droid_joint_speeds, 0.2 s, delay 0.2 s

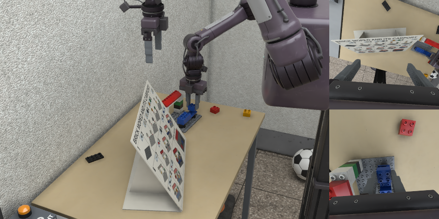R joints 68 70 -98 96 -63 -10 42, 409 -382 64, 0 0 -100, -95 31 0, 31. L joints 152 -4 -138 90 -35 62 -172, 483 -11 446, 0 0 -100, 0 -100 0, 110. Torso joints 878. Base. Camera 183 1153 902, 20 -85 -48, -98 -22 -1

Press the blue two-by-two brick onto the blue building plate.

[-0.01, 0.00, 0.00, 0.02, 0.00, -0.01, 0.02, 1.00, 0.00, 0.00, 0.00, 0.00, 0.00, 0.00, 0.00, 0.00, 0.000, 0.000, 0.000, 0.00]
